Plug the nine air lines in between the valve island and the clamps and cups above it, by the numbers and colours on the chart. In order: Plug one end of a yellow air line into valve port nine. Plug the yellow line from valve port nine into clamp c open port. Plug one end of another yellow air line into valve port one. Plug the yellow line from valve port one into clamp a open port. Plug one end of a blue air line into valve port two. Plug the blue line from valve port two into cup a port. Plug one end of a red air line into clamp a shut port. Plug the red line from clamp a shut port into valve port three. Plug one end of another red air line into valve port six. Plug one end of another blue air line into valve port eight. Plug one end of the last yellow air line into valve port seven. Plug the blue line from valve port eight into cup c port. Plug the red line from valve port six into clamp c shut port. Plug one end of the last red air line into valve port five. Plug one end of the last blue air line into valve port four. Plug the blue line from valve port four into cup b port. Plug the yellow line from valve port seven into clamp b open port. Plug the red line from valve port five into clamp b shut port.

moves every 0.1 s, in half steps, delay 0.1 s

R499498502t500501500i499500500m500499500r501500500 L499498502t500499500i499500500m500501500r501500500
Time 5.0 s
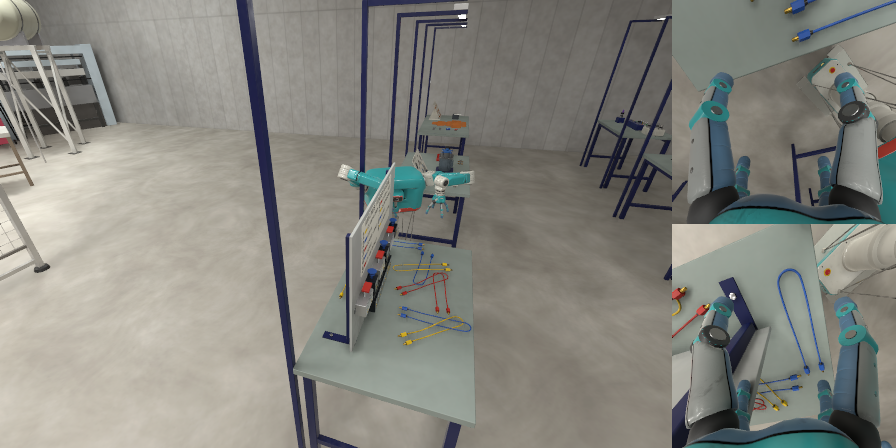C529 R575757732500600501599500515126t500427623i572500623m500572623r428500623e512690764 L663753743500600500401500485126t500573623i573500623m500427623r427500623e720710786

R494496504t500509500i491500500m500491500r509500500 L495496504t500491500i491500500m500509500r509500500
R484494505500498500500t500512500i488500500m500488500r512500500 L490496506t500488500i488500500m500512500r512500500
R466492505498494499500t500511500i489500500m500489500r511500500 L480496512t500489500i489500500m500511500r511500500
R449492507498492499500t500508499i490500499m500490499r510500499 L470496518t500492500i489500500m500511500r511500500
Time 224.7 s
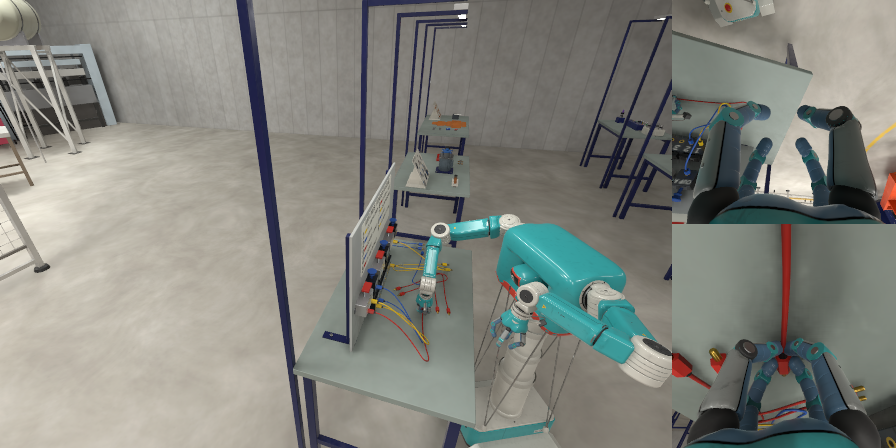C529 R608807570505597524445483582013t500490622i508500622m500516622r482500622e631721615 L642731452480598502565515426044t500528623i529500623m500471623r471500623e695682391

R502456501t500521486i472500477m500471480r530500480e495470509
R500454500e495468509
R502468501e497480505
hold
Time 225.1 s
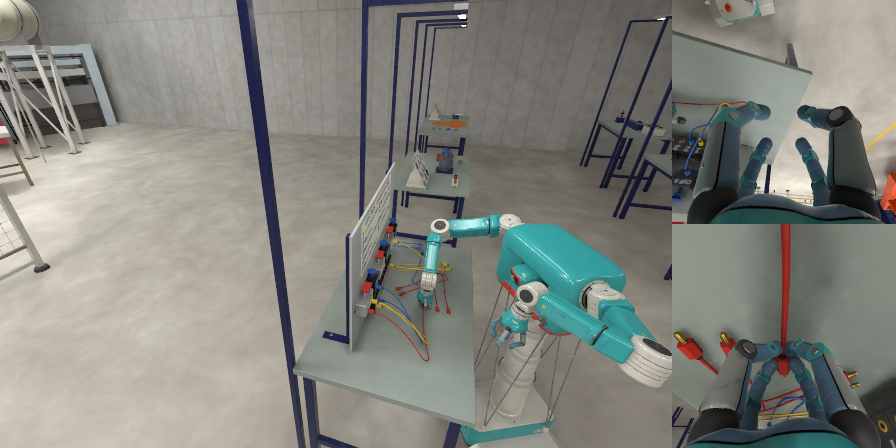C529 R608799569505597524445483582013t500490622i508500622m500516622r482500622e630715617 L642731452480598502565515426044t500528623i529500623m500471623r471500623e695682391

hold
hold
R496492500500490500500
R490484502500478500500
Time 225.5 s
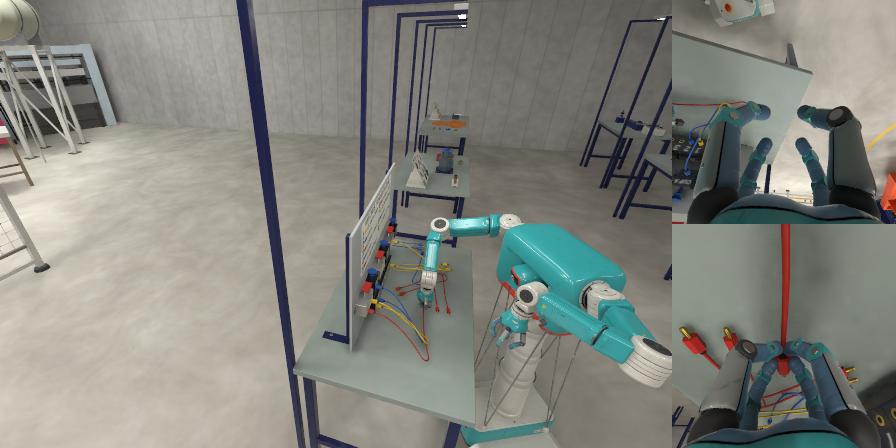C529 R608798570505597524445483582013t500490622i508500622m500516622r482500622e630715617 L642731452480598502565515426044t500528623i529500623m500471623r471500623e695681391

R479472505500460500500
R469466509500442500500
R461466511500432500500
R455470513500428500500
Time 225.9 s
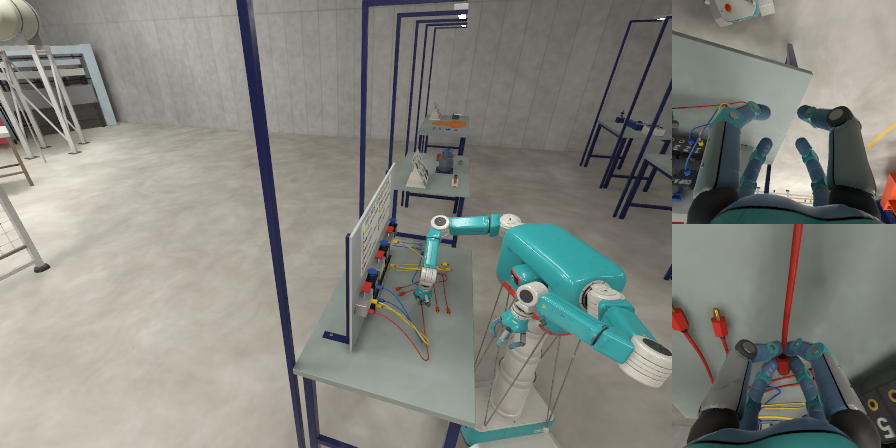C529 R603794571499597524424483563013t500490622i508500622m500516622r482500622e630711618 L642731452480598502565515426044t500528623i529500623m500471623r471500623e695682391

R451474513499426502500e502474517
R447480515499424502500e502478514
R444486516500424500500e503484513
R444492516500426500500
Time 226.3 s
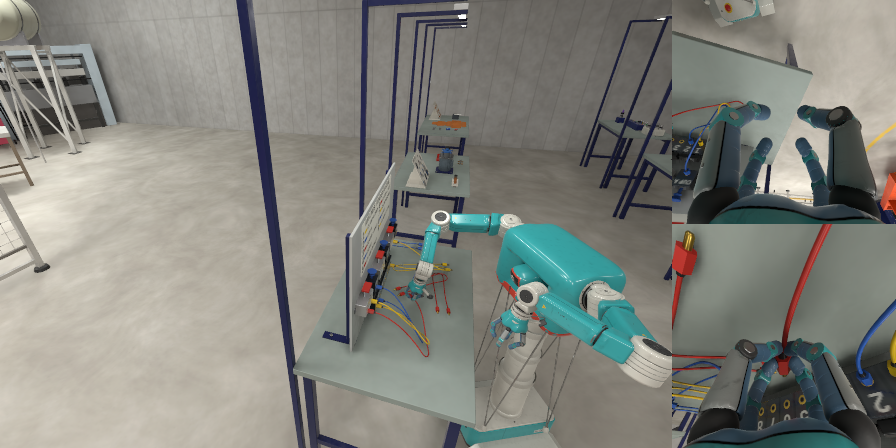C529 R591789574485597518402483508013t500489622i508500622m500516622r482500622e631705622 L642731452480598502565515426044t500528623i529500623m500471623r471500623e695682391

R442498517500434500500
R439506518502446501500
R440512516502464501500
R445514515500480500500
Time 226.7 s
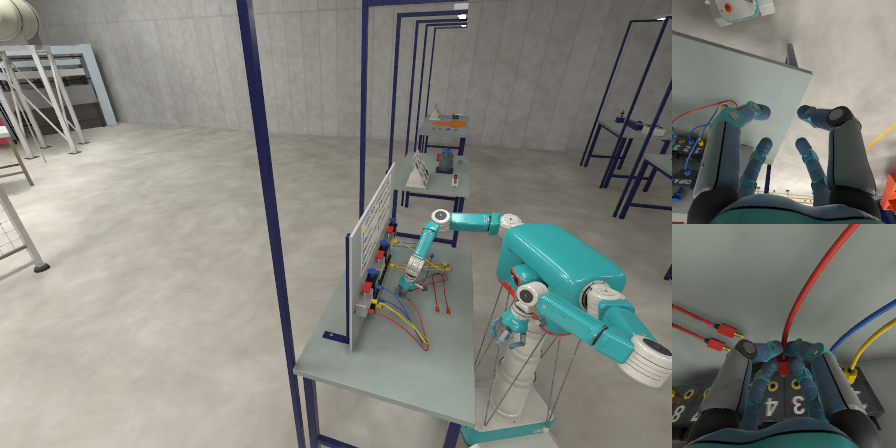C529 R579789577480597510407484468013t500489622i508500622m500516622r482500622e631706623 L642731452480598502565515426044t500528623i529500623m500471623r471500623e695682391

R460510513
R478504509
hold
R500498500
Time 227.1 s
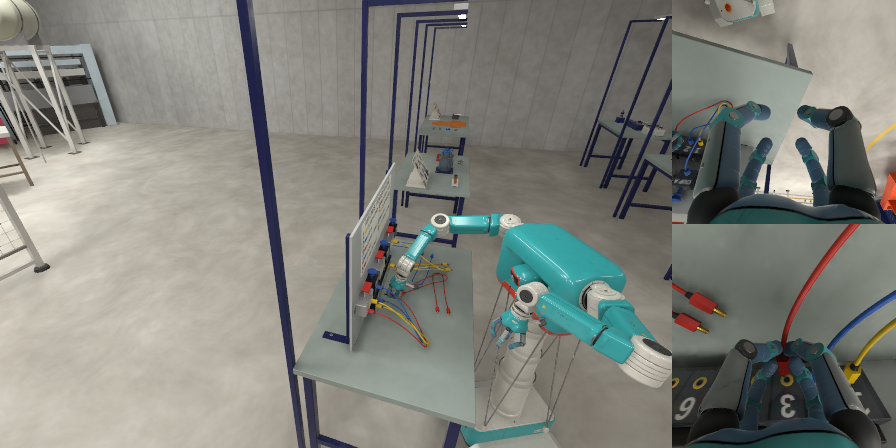C529 R570792580479597508410484460013t500489622i508500622m500516622r482500622e630710620 L642731452480598502565515426044t500528623i529500623m500471623r471500623e695682391

hold
R502498501
hold
R497498501
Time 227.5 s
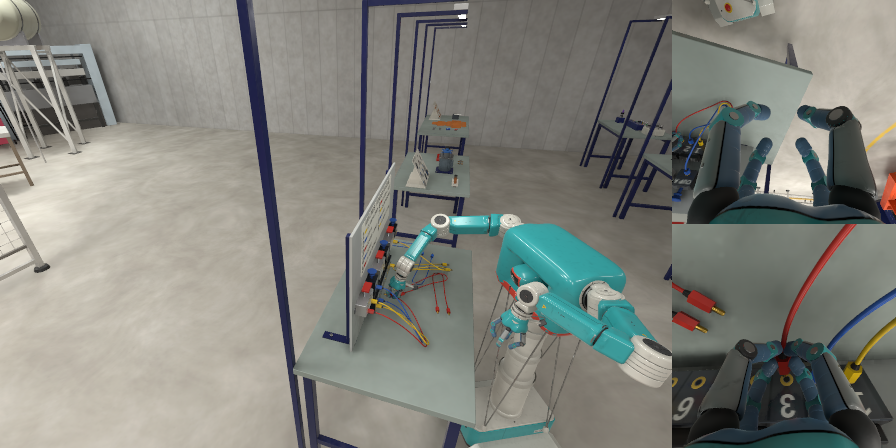C529 R570792580479597508410484460013t500489622i508500622m500516622r482500622e630710619 L642731452480598502565515426044t500528623i529500623m500471623r471500623e695682391

R493500501
R486502502
R482500504
R481498506
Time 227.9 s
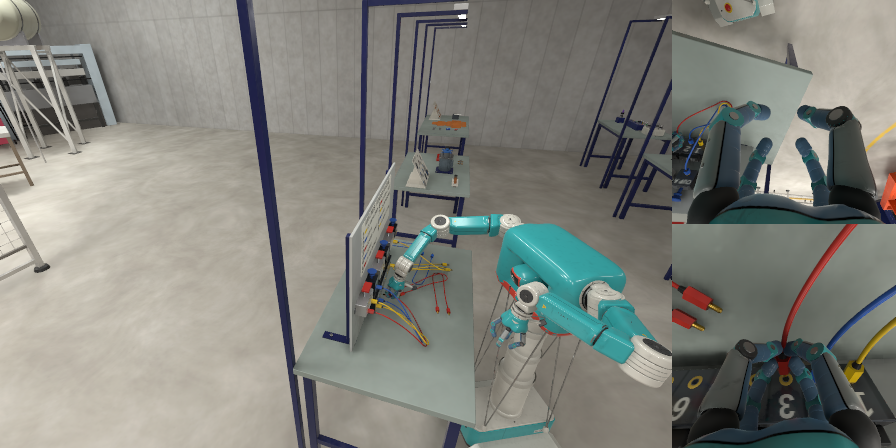C529 R568793580479597508410484460013t500489622i508500622m500516622r482500622e630711618 L642731452480598502565515426044t500528623i529500623m500471623r471500623e695682391

R483498507
R488498505
R491498504
R494498504500500500500t500524483i469500472m500468476r533500476
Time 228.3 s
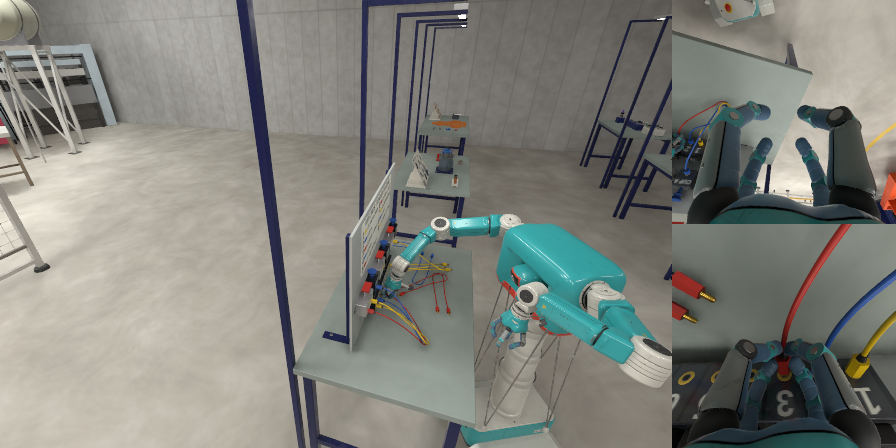C529 R564793581479597508410484460013t500489622i508500622m500516622r482500622e630713616 L642731452480598502565515426044t500528623i529500623m500471623r471500623e695682391

Rt500526480i466500467m500465471r536500471
Rt500529477i464500463m500463467r539500467
hold
R499498502
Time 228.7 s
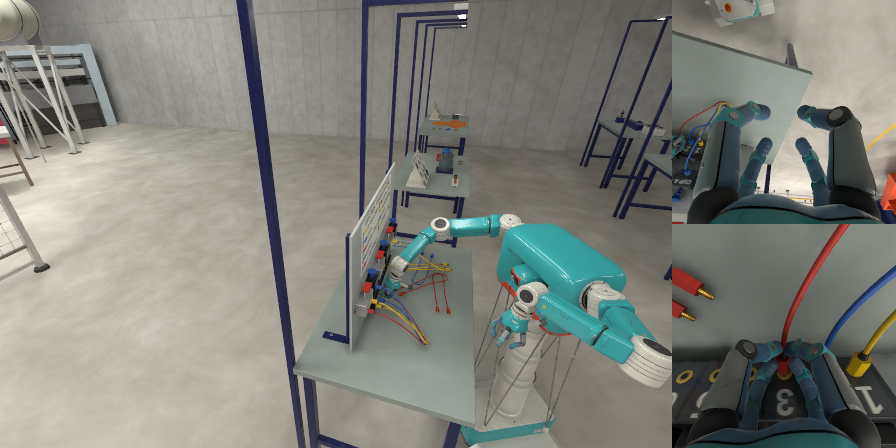C529 R563793581479597508410484460012t500490622i508500622m500515622r482500622e630713615 L642731452480598502565515426044t500528623i529500623m500471623r471500623e695682391

R489498503
R480496508
R475496510
R469496513
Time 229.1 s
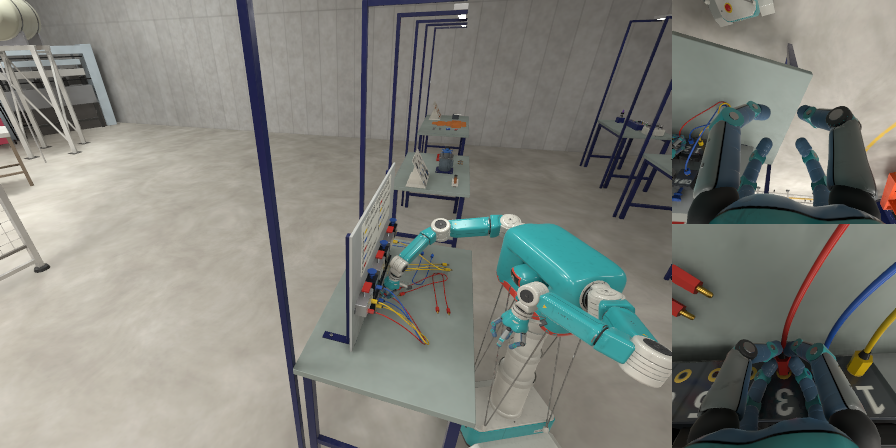C529 R562793581480598508410485460012t500489622i508500622m500515622r482500622e629715613 L643730452480598502565515426044t500528623i529500623m500471623r471500623e695682391

R474496511
hold
hold
R491496504
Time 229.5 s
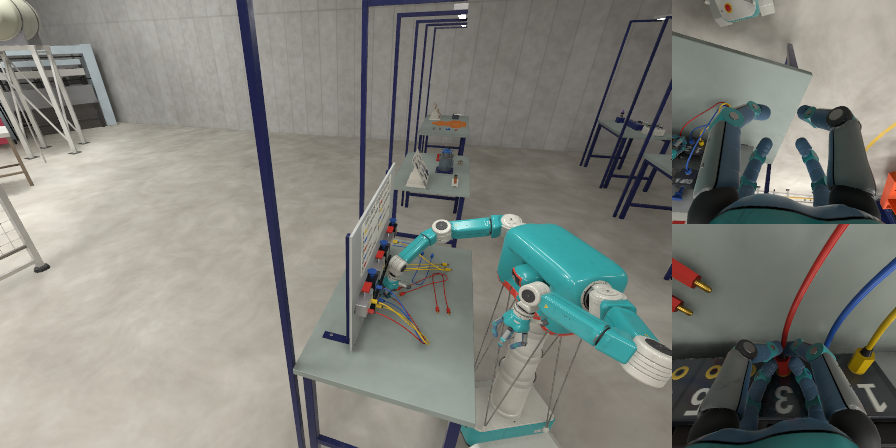C529 R561793582480598508410485459012t500489622i508500622m500515622r482500622e629715612 L643730452479598502565515426044t500528623i529500623m500471623r471500623e695682391

R505496498
R508496497
hold
R508496497
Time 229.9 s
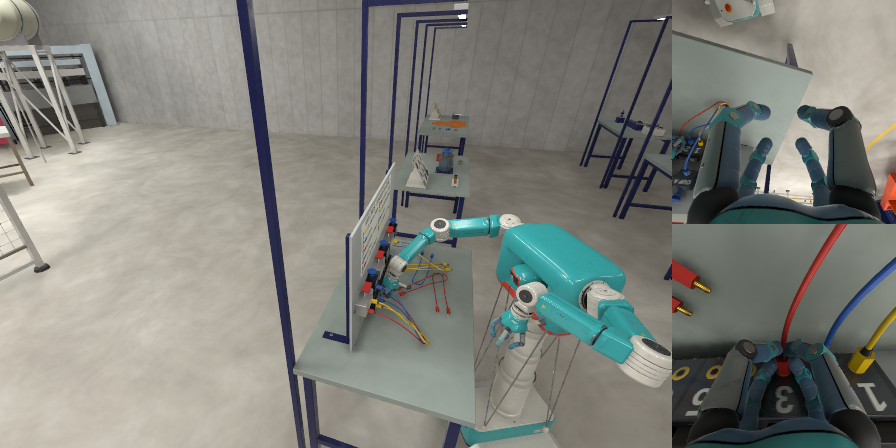C529 R561793582479597508410484460012t500490622i507500622m500515622r482500622e629714614 L642731452480598502565515426044t500528623i529500623m500471623r471500623e695682391

hold
Rt500528478i465500464r539500468
R505496498t500519485i474500476m500471478r531500478
Rt500501497i496500494m500491494r512500494
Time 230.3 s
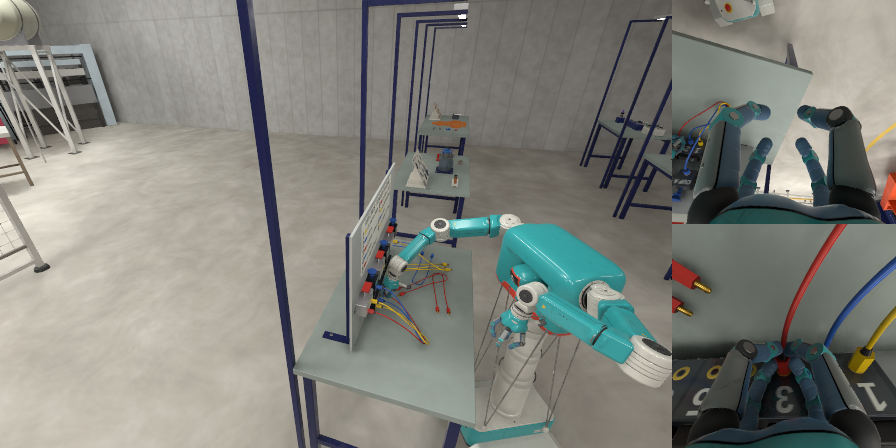C529 R562793582479597508410484460012t500490622i507500622m500515622r482500622e629714614 L642731452480598502565515426044t500528623i529500623m500471623r471500623e695682391

R504496500t500488501i515500501m500507501r496500501
Rt500485502i518500502m500510501r493500501
Rt500485502i519500502m500511501r493500501
Rt500493501i510500501m500509501r494500501
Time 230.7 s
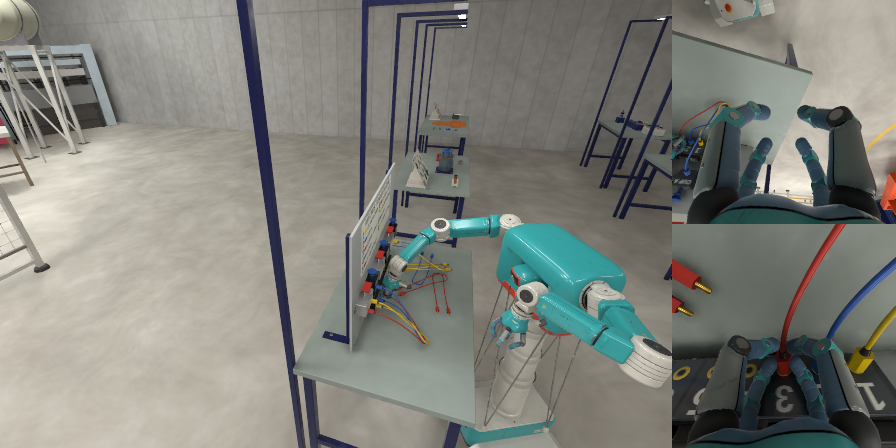C529 R562793581479597508410484460029t500478623i520500623m500521622r478500623e629714614 L642731452480598502565515426044t500528623i529500623m500471623r471500623e695682391

R500496500t500497500i505500500m500510501r496500500
R504488497t500498500i503500500m500511501r496500500e499486502
R510478498500500500500m500511500
R522468505500494500500m500508500
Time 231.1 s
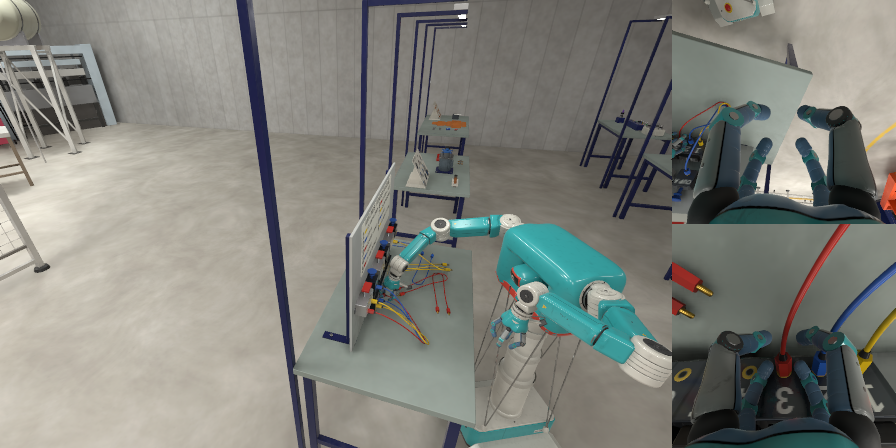C529 R563792581479597508410484460044t500472623i528500623m500530623r472500623e629711615 L642731452480598502565515426044t500528623i529500623m500471623r471500623e695682391

R537464515500486500500m500501500
R550476544500472500500m500496500
R555494573500456500500m500494500
R559514596502442501500
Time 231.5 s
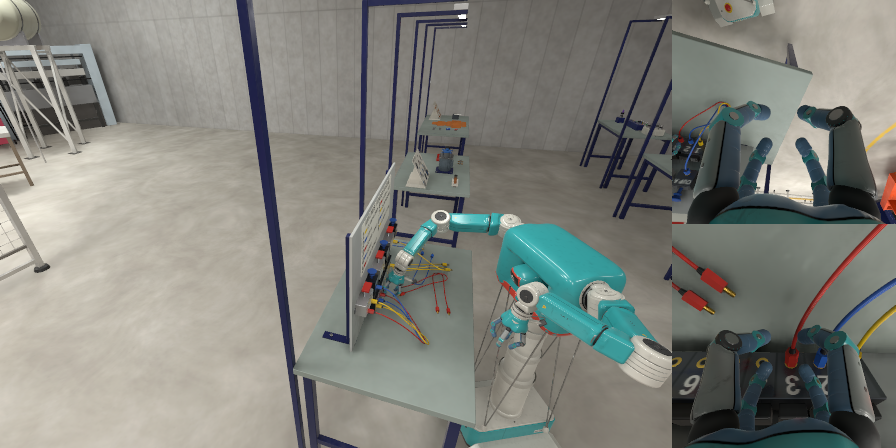C529 R569787585478597506415484450048t500472623i529500623m500533623r471500623e632706626 L642731452480598502565515426044t500528623i529500623m500471623r471500623e695682391

R560528603502438501500e555492598
R556540596502438501500e556498583
R548544586499442502500e548504563
R537540564500456500500e538512544
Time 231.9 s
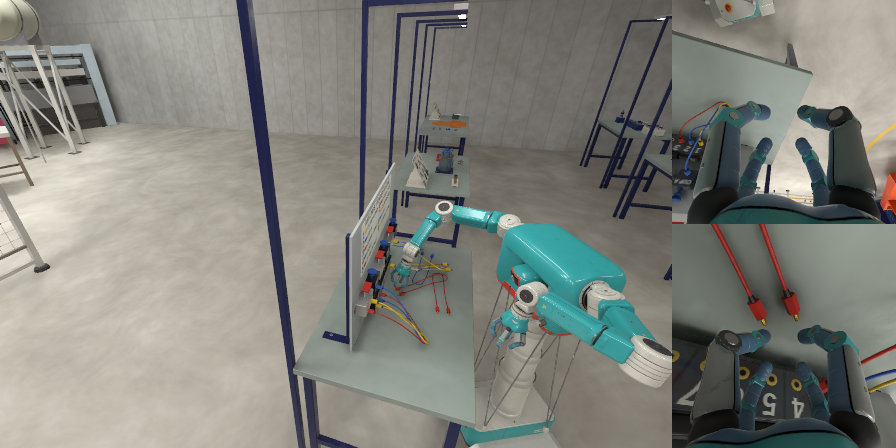C529 R582793605476597496445483418044t500472623i529500623m500529623r471500623e643705647 L642731452480598502565515426044t500528623i529500623m500471623r471500623e695682391

R524528541500470500500e525510526
R511512519
R502500505502496501500
hold
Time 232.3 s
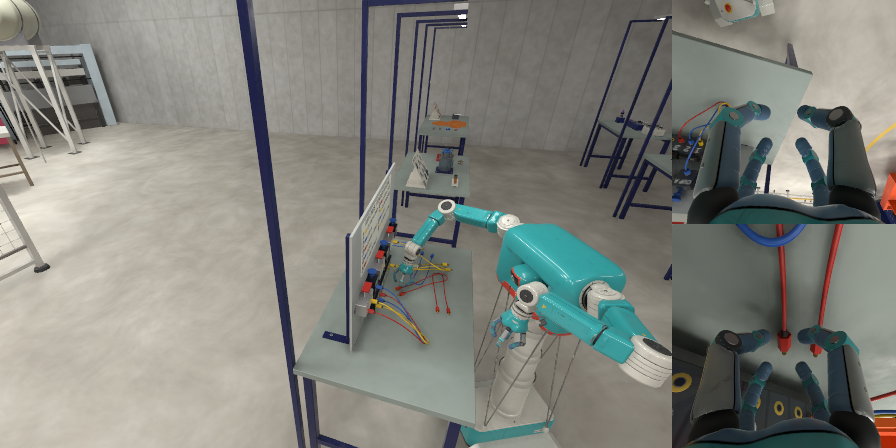C529 R587799615478597490465483408044t500472623i529500623m500529623r471500623e649706653 L642730452480598502565515426044t500528623i529500623m500471623r471500623e695681391

R503498499500500500500
R502498501t500503500i497500500m500497500r503500500
R500508500t500506498i491500497m500491497r510500497
R499520497t500502500i497500500m500498500r503500500
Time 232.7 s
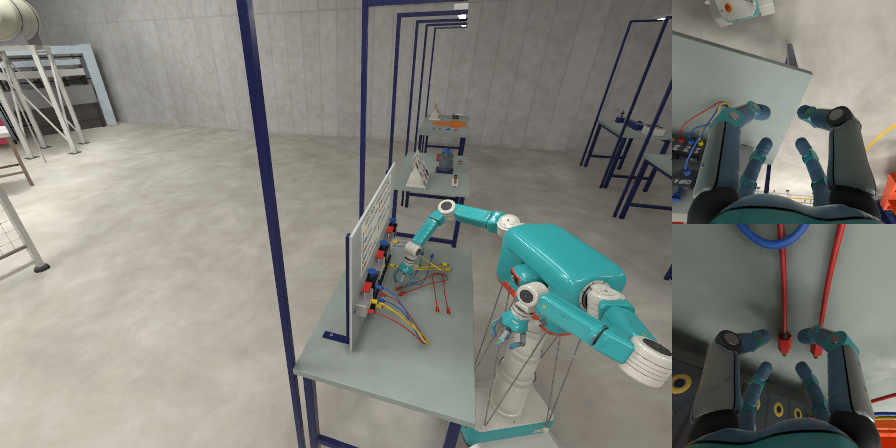C529 R587799615478597490466483408043t500472623i528500623m500528623r471500623e649706653 L642731452480598502565515426044t500528623i529500623m500471623r471500623e695682391

R500530496498500499500t500507498i490500497m500489497r511500497
R499530497t500498501i502500501m500502501r497500501
R501526498t500498501i503500501
R500518500
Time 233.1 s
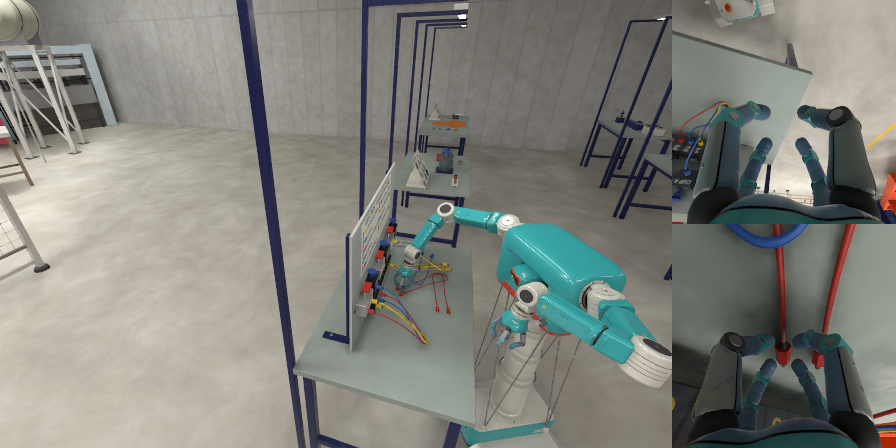C529 R587805614478597490466482408029t500478622i521500621m500521621r480500622e648710651 L642731452480598502565515426044t500528623i529500623m500471623r471500623e695682391

R502508501m500503501
hold
Rt500497501i502500501
hold
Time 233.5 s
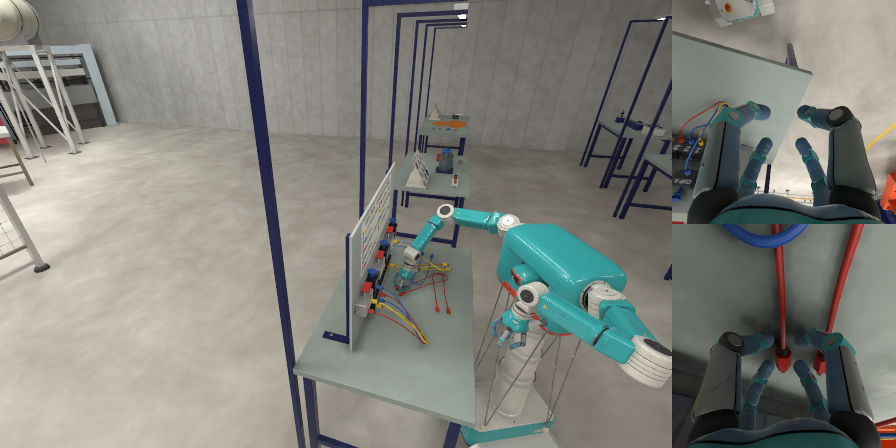C529 R587807614478597490466483408036t500476622i524500622m500525623r474500623e648712651 L643731452480598502565515426044t500528623i529500623m500471623r471500623e695682391

Rt500501501i498500501m500496500r503500500
R504502502t500502501i497500501r504500500
R505498503t500503501m500495500
R504502502t500504500i496500500m500495500r504500500
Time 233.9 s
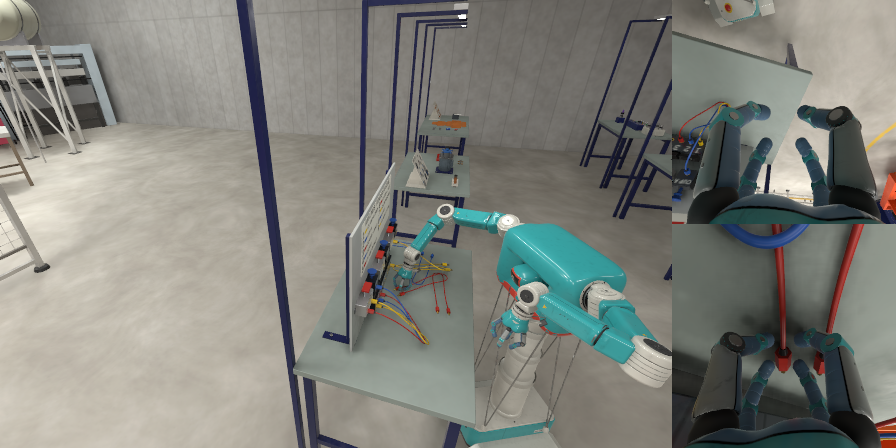C529 R587807614478597490466483408033t500477623i523500623m500523623r476500623e648711651 L643731452480598502565515426044t500528623i529500623m500471623r471500623e695682391

R504506502t500504500i495500500m500495500r504500500
Rt500504500m500495500r504500500
Rt500503501i496500500m500495500r504500500
Rt500503501i496500501m500499500r499500500
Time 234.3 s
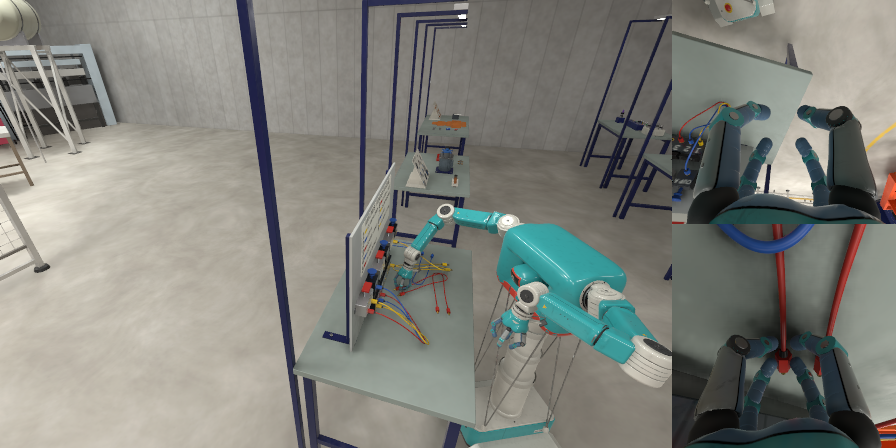C529 R587807615478597490466482408022t500483622i518500623m500518623r480500623e648712651 L643731452480598502565515426044t500528623i529500623m500471623r471500623e695682391

R502504501t500503501i496500501r499500500
Rt500504501i496500501m500501500
Rt500504500i495500500
Rt500505500i495500500
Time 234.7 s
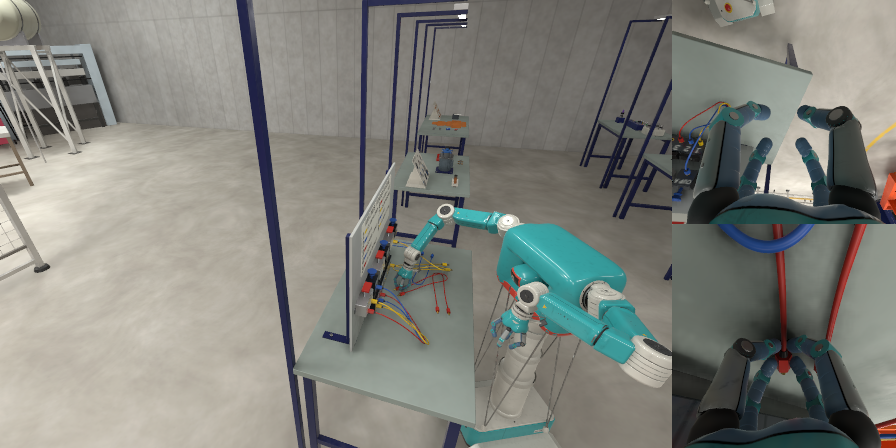C529 R587807615478597490466482408018t500487623i513500623m500518624r480500623e648712651 L643731452480598502565515426044t500528623i529500623m500471623r471500623e695682391

Rt500505500i494500500m500499499
Rt500504500i494500499
Rt500500499i493500499
R501502498t500513492i481500488m500482491r517500492
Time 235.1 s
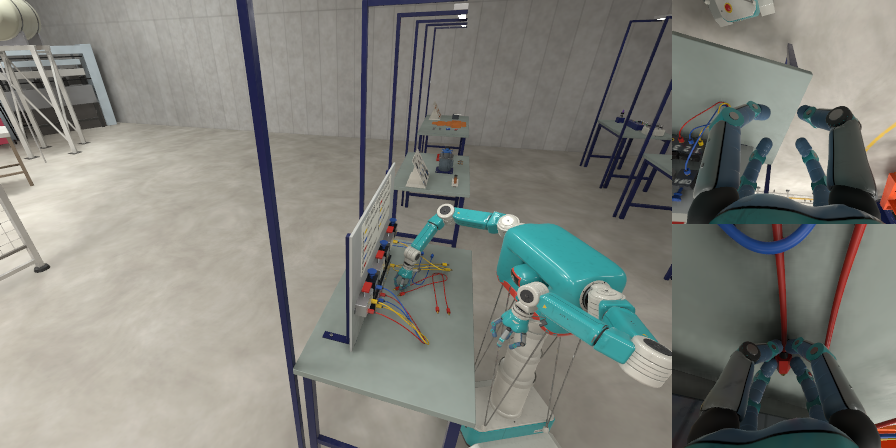C529 R587807615478597490466482408016t500490624i510500624m500519623r480500623e648712651 L643731452480598502565515426044t500528623i529500623m500471623r471500623e695682391

R501498498t500524483i467500473m500467478r532500479
R500486500t500532474i459500457m500459465r541500466
R502470501t500529477i462500462m500463469r538500470
R502456501t500524483i468500473m500469478r531500479
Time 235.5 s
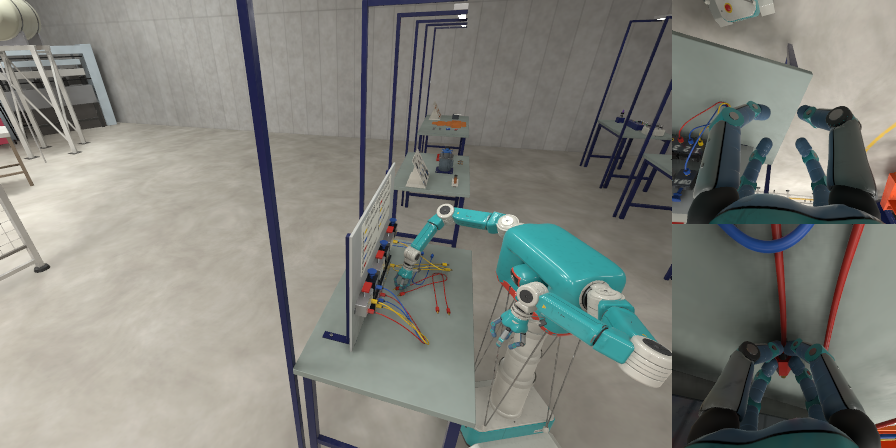C529 R587807615478597490466483408011t500491623i508500623m500515622r482500622e648711651 L642731452480598502565515426044t500528623i529500623m500471623r471500623e695682391

R502452501t500523484i469500474m500470479
R500468500
hold
R502496501
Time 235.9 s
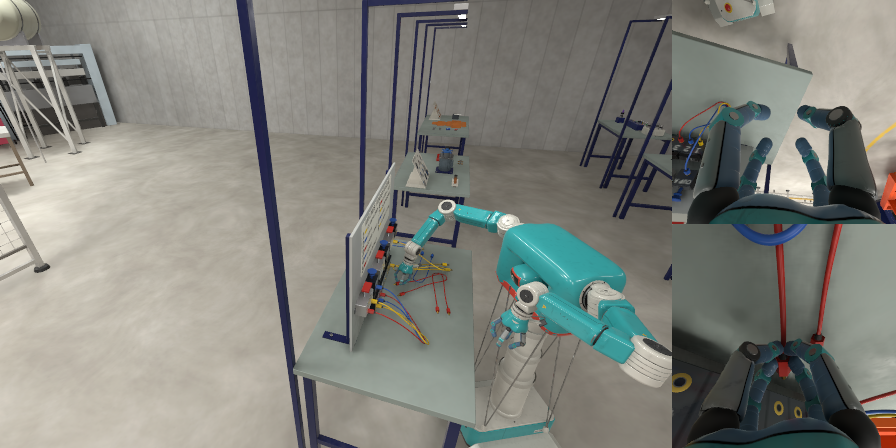C529 R587799615478597490466483408011t500491623i508500623m500515622r482500622e650707653 L642731452480598502565515426044t500528623i529500623m500471623r471500623e695682391

hold
R503494499
R501482498
R500464500e501476503
R500438500500504500500
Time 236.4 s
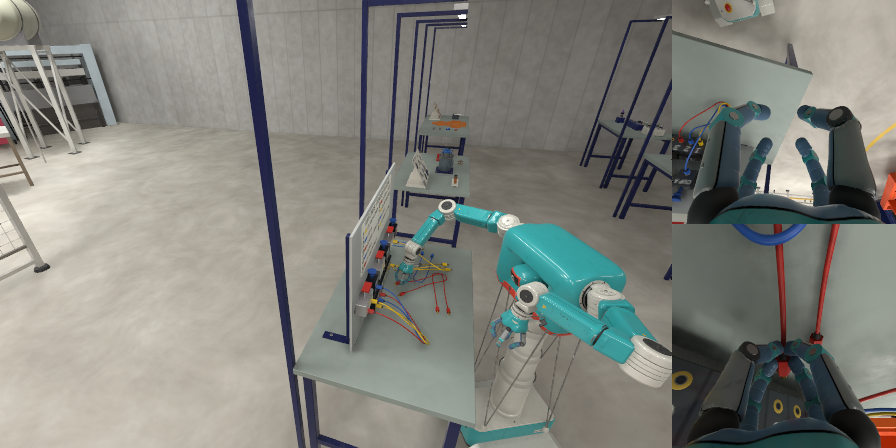C529 R587797615478597490466483408011t500491623i508500623m500515622r482500622e650706654 L642731452480598502565515426044t500528623i529500623m500471623r471500623e695682391

R502420496501510498500
R502428492501524498500
R503450486502540496500
R501486480501556494500
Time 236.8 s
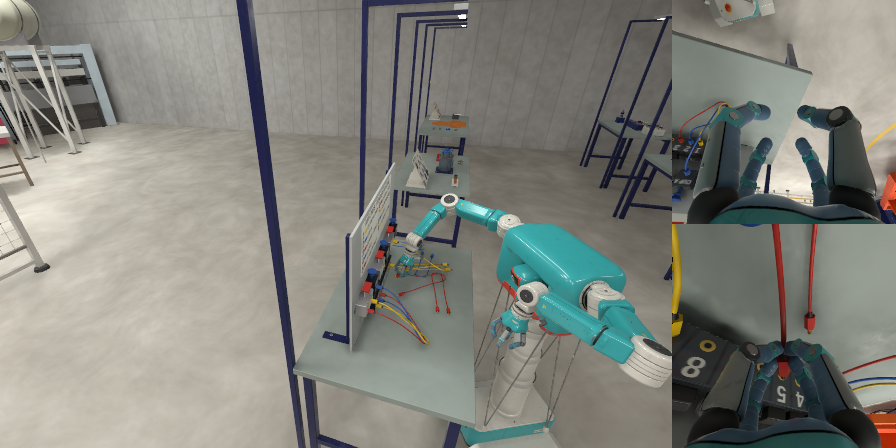C529 R587784614478597492457483411011t500491623i508500623m500515622r482500622e651698655 L642731452480598502565515426044t500528623i529500623m500471623r471500623e695682391

R500516478499566493500
R498536483499566493500e467518467
R493540487499558493500
R485536494500540496500
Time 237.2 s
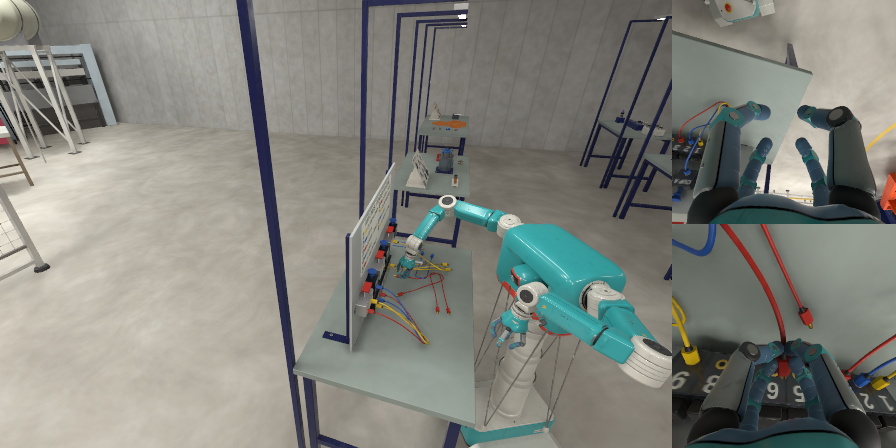C529 R587786610482598502422487439011t500491623i508500623m500515622r482500622e646699650 L642731452480598502565515426044t500528623i529500623m500471623r471500623e695682391

R478530500499524497500
R477518506498512499500
R483506507
R492500503
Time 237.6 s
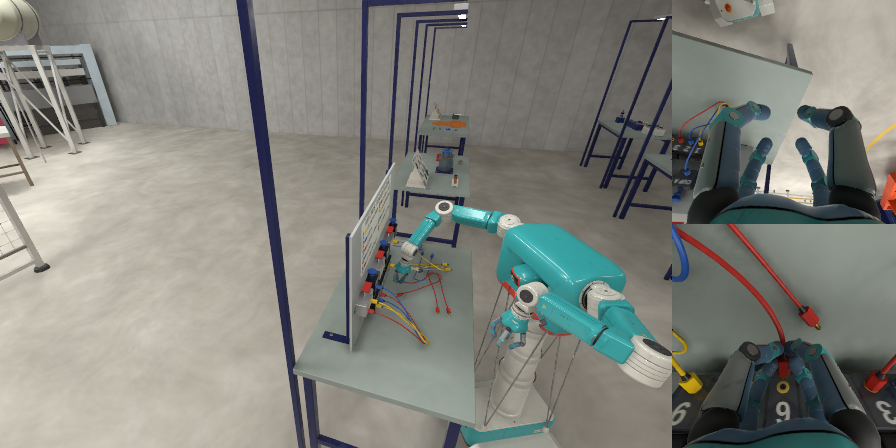C529 R583793610485599505411489457011t500491623i508500623m500516623r482500622e642704645 L642731452480598502565515426044t500528623i529500623m500471623r471500623e695682391

R499498502
hold
hold
R496498503
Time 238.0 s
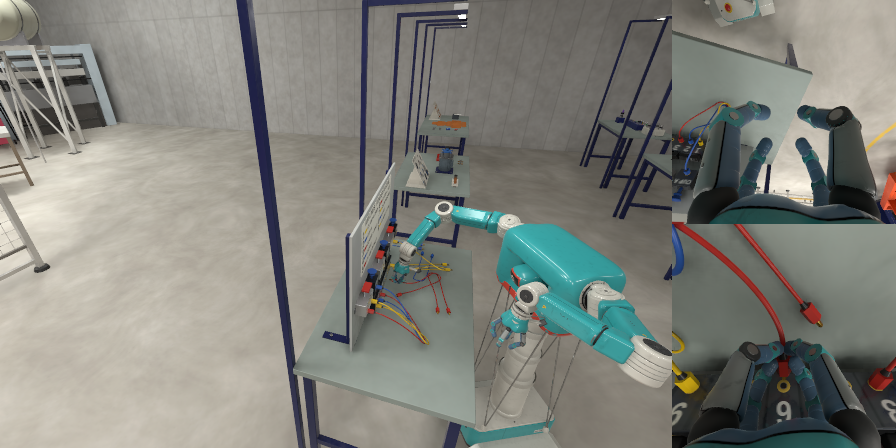C529 R581793611485599505411489457011t500491623i508500623m500516623r482500622e642705644 L642731452480598502565515426044t500528623i529500623m500471623r471500623e695682391

R489496503501502498500
R483496507500502496500
R478496507
R478498509
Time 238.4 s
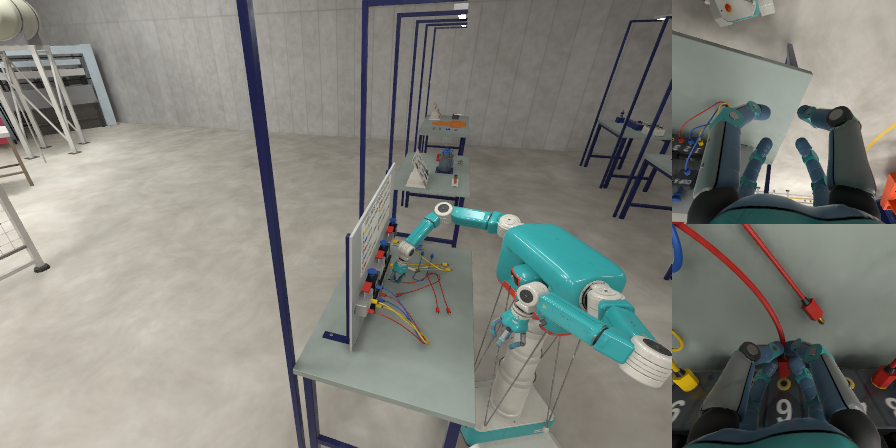C529 R579793611486599505410490457011t500491623i508500623m500516623r482500622e641706643 L642731452480598502565515426044t500528623i529500623m500471623r471500623e695682391

R480498508498500499500
R487498504
R491498504t500524482i467500471m500468476r532500477
Rt500527479i464500466m500465472r535500473
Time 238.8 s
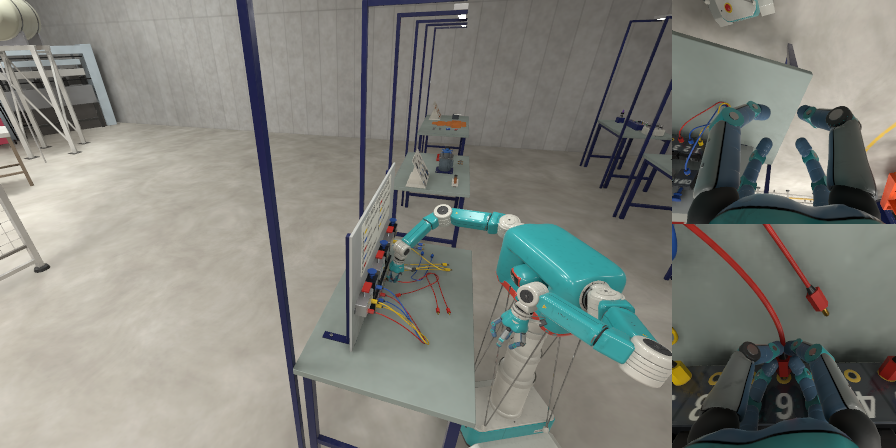C529 R575793613488599504410491458011t500491623i508500623m500516623r482500622e639707641 L643731452480598502565515426044t500528623i529500623m500471623r471500623e695682391

R494498504t500529476i462500461m500462467r538500469
Rt500530475i461500459m500461465r539500467
hold
hold
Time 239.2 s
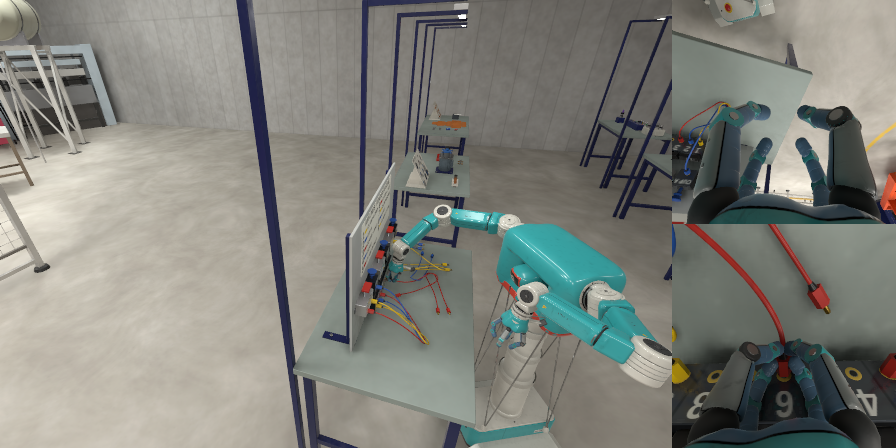C529 R574793613487599504410491457010t500492623i508500623m500515622r482500622e639708640 L643731452480598502565515426044t500528623i529500623m500471623r471500623e695682391

R489498503503500504500
R481498506502500505500
R473496509502502505500
R466496509
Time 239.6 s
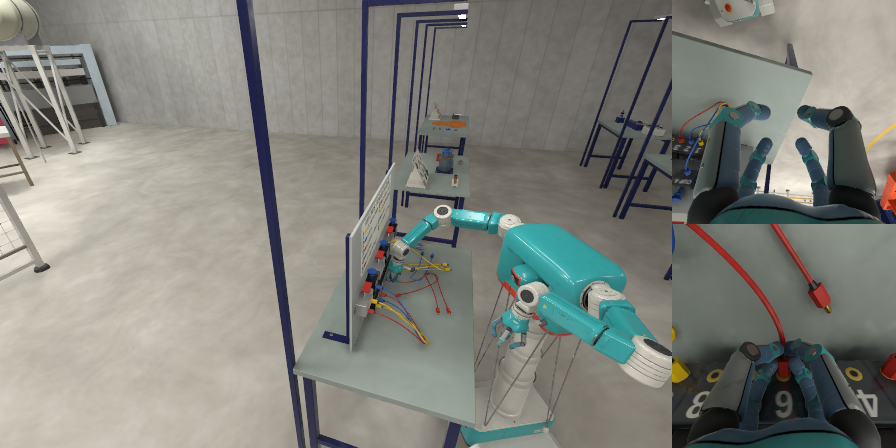C529 R574793613487599505410490457010t500492623i508500623m500515622r482500622e639708640 L643730452480598502565515426044t500528623i529500623m500471623r471500623e695682391

R468496510
hold
hold
R492498503
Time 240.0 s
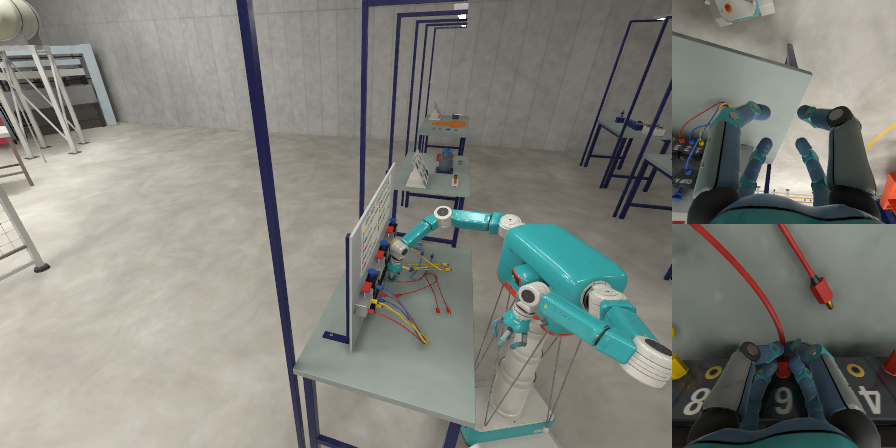C529 R573793614487599506410490458010t500492623i508500623m500515622r482500622e638709638 L643730452479598502565515426044t500528623i529500623m500471623r471500623e695682391

R506498496
R509498496i461500459
hold
hold
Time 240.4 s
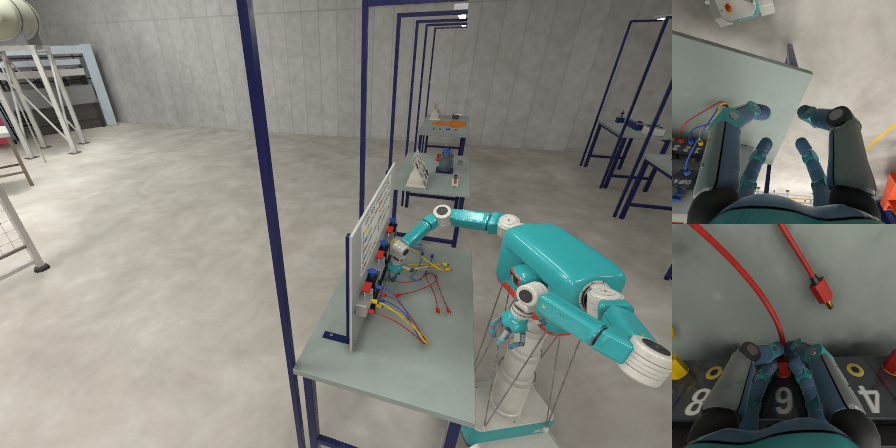C529 R573793613485599506410489458010t500492623i508500623m500515622r482500622e639708640 L642731452480598502565515426044t500528623i529500623m500471623r471500623e695682391

Rr539500466
Rt500529476i462500460r539500467
R505498498t500520484i471500473m500470477r531500478
Rt500501495i495500492m500490493r512500493
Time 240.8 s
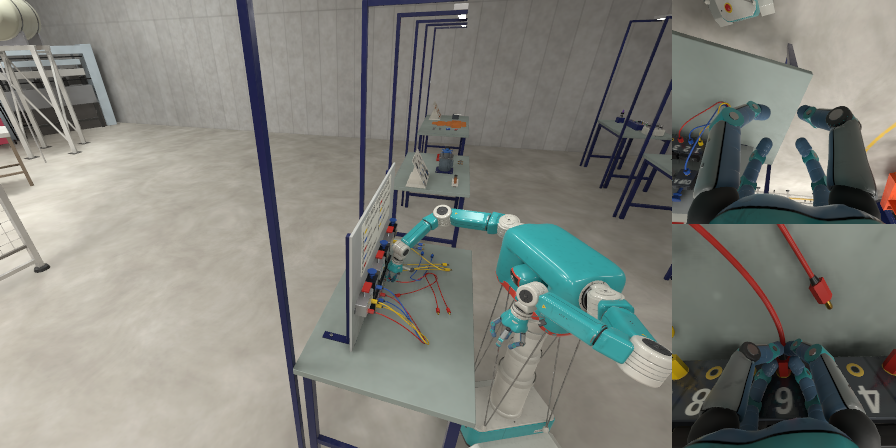C529 R573793613485599506410489458010t500492623i508500623m500515623r482500622e639708640 L642731452480598502565515426044t500528623i529500623m500471623r471500623e695682391

R504498497t500486500i514500499m500507500r495500500
Rt500484501i517500500m500510501r493500501
Rt500483503i518500502m500510502r492500502
R502498501t500491501i510500501r493500501
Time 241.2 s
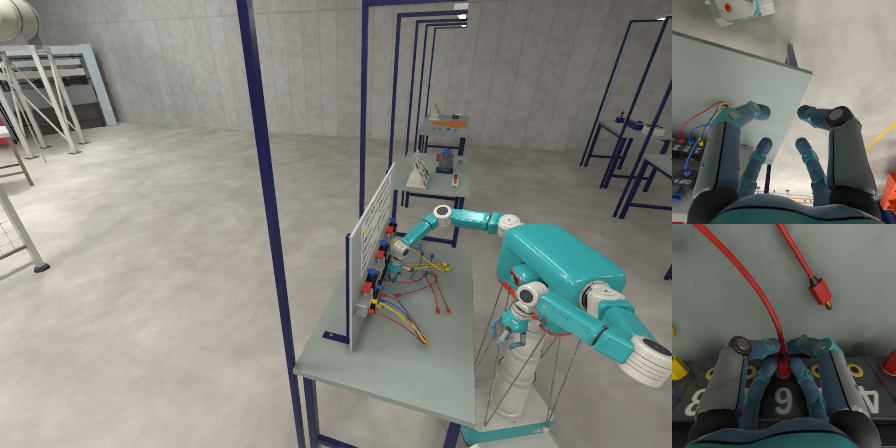C529 R573793613485599506410489458029t500479622i520500622m500521622r478500622e639708640 L642731452480598502565515426044t500528623i529500623m500471623r471500623e695682391

R502496501i506500501m500507501r494500501
R504488500t500498500m500508500r496500500
R513478497m500508500r498500500
R523464498500502500500e512468520
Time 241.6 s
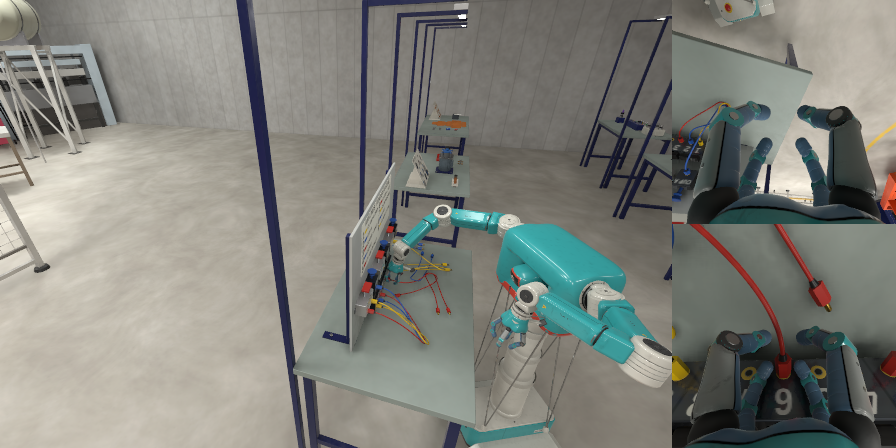C529 R574792613485599506410489458041t500472623i527500623m500527623r472500623e639707641 L642731452480598502565515426044t500528623i529500623m500471623r471500623e695682391

R533450506500506500500m500501500e520460531
R541432526500518500500m500498500e532452543
R545422543500528500500m500497500e542444549
R548416561499534502500m500497500
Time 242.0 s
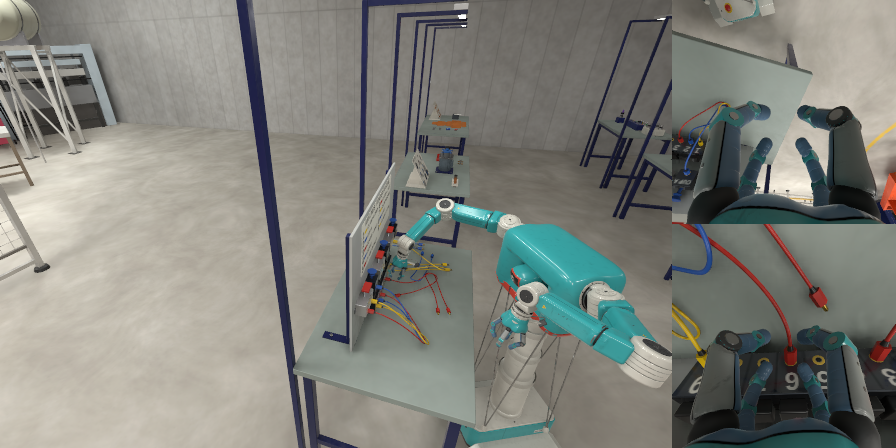C529 R580782615485599507408488464046t500472623i528500623m500531623r471500623e644699647 L642731452480598502565515426044t500528623i529500623m500471623r471500623e695682391

R550416569500538500500
R548412572502540501500
R552422574502540501500
R555442580502542501500
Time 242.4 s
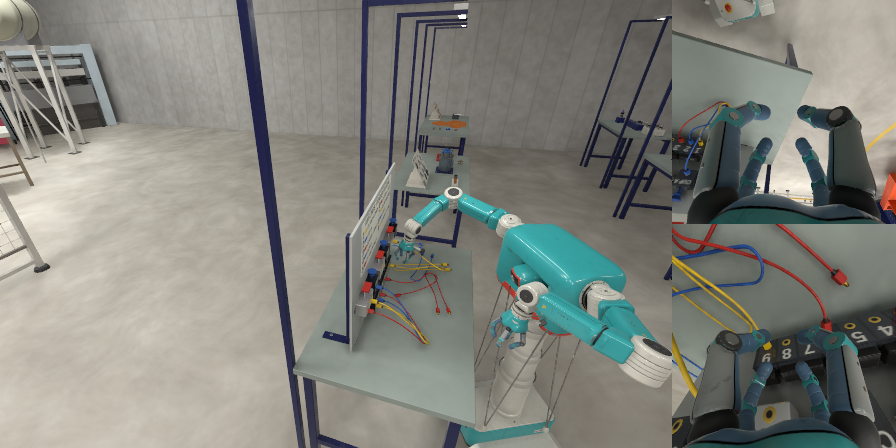C529 R591762631486598512401487494044t500471623i528500623m500529623r471500623e660686661 L642731452480598502565515426044t500528623i529500623m500471623r471500623e695682391

R558466588502540501500
R561488595502540501500
R566504599502540501500
R568512600502540501500
